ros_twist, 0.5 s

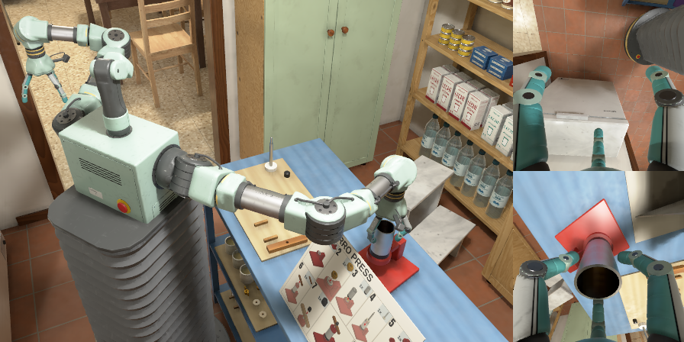R 337 -673 187, 0 0 -100, -10 99 0, 65, tips 0 -41 146, 35 20 146, -35 20 147. L 223 561 349, 0 0 -100, 0 -100 0, 142, tips 0 82 147, 71 -41 147, -71 -41 147. Base. Camera -704 -867 1246, 66 40 -64, 51 -86 -1

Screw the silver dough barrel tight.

right_twist: {linear: {x: 0.000, y: 0.000, z: 0.000}, angular: {x: 0.00, y: 0.01, z: 1.97}}
right_gripper: {position: 0.065}
right_thumb: {thumb_x: 0.000, thumb_y: 0.000, thumb_z: 0.000}
right_index: {index_x: 0.000, index_y: 0.000, index_z: 0.000}
right_middle: {middle_x: 0.000, middle_y: 0.000, middle_z: 0.000}
left_twist: {linear: {x: 0.000, y: 0.000, z: 0.000}, angular: {x: 0.00, y: 0.00, z: 0.00}}
left_gripper: {position: 0.142}
left_thumb: {thumb_x: 0.000, thumb_y: 0.000, thumb_z: 0.000}
left_index: {index_x: 0.000, index_y: 0.000, index_z: 0.000}
left_middle: {middle_x: 0.000, middle_y: 0.000, middle_z: 0.000}
cmd_vel: {linear: {x: 0.000, y: 0.000}, angular: {z: 0.000}}
